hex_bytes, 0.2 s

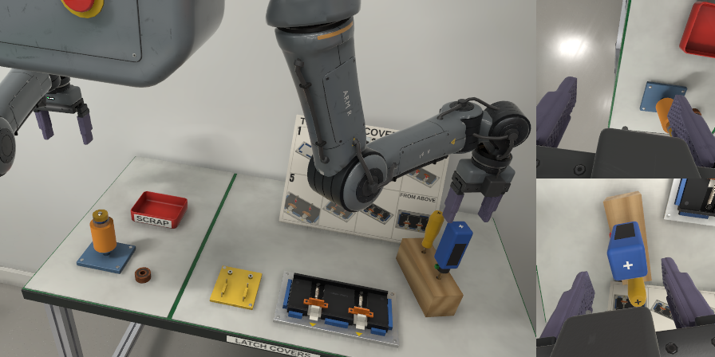R 456 552 732, 0 100 0, -99 0 -13, 70. L -443 566 965, 6 100 -1, 98 -6 -19, 94. Base. Camera 1614, 4 56 83, 100 -8 0

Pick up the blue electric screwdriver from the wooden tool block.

81081E8E58007FF7AE418800800800800800800000800800800
